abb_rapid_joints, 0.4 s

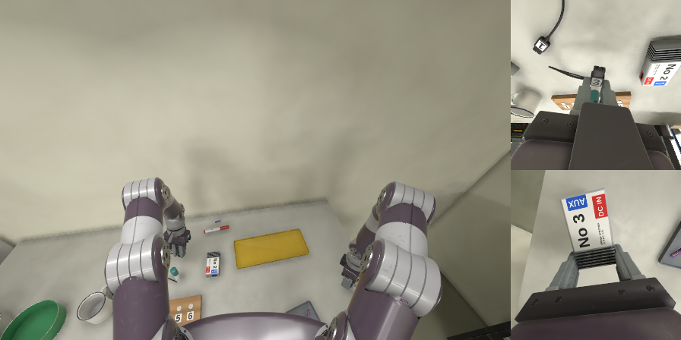R joints 33 43 29 105 -65 8 -14, 311 -383 91, -8 -10 -99, -72 70 -1, 60. L joints 16 60 9 88 -14 38 -16, 419 326 100, -28 7 -96, -21 -98 -1, 21. Torso joints 877. Base. Camera 29 0 913, 76 -1 -65, -1 -100 0
T_ROB_R: MoveAbsJ [32.9,43.1,29.2,105.1,-65.2,8.0,-13.5], vmax, fine, tool0;
T_ROB_R: g_MoveTo 59.6;
T_ROB_L: MoveAbsJ [16.1,60.4,9.1,87.7,-13.8,37.9,-16.2], vmax, fine, tool0;
T_ROB_L: g_MoveTo 20.6;
Set_torso [877.4];
Set_base [0.0,0.0,0.0];

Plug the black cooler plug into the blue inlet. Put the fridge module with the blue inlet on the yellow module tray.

T_ROB_R: MoveAbsJ [34.8,33.9,25.1,119.8,-68.8,-7.1,-23.8], vmax, fine, tool0;
T_ROB_R: g_MoveTo 49.5;
T_ROB_L: MoveAbsJ [19.5,39.5,14.2,106.0,-12.4,10.0,-20.0], vmax, fine, tool0;
T_ROB_L: g_MoveTo 0.0;
